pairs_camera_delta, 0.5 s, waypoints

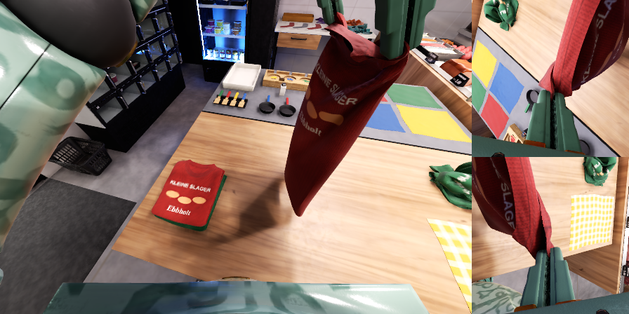R 163 -118 156, 57 51 64, 82 -36 -45, 3. L 164 -246 267, 58 51 64, -82 38 44, 3. Base. Head 0 52. Camera 1351, 0 -62 -78

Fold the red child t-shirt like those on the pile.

R: position x=-1 y=+0 z=+0 grip=-3 | L: position x=-1 y=+0 z=+0 rotation rx=+0.1 ry=+0.0 rz=+0.0 grip=-3 | base forward=-10 left=-31 turn_left=-1.7 | head pan=+0.1 tilt=+0.0
